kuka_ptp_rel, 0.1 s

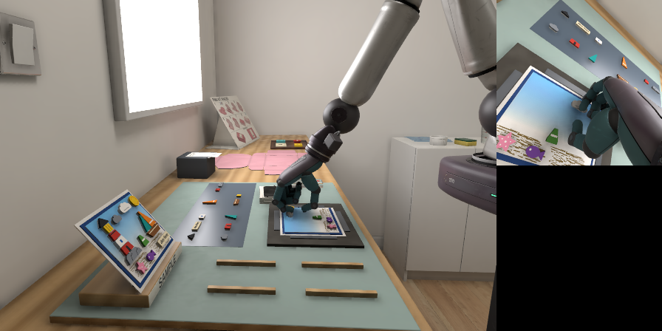R joints 19 30 1 123 15 -3 -15, 469 -115 845, -11 4 -99, 94 -31 -12, 7, tips 17 31 106, 18 62 106, 6 43 74, -10 40 66, -21 39 60. Torso joints 655. Base. Camera 703 597 1123, -16 -96 -22, -99 17 -2

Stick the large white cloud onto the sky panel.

PTP_REL {A1 -0.02, A2 -0.35, A3 -0.09, A4 0.08, A5 -0.01, A6 0.28, A7 -0.01}
GRIP(7.7)
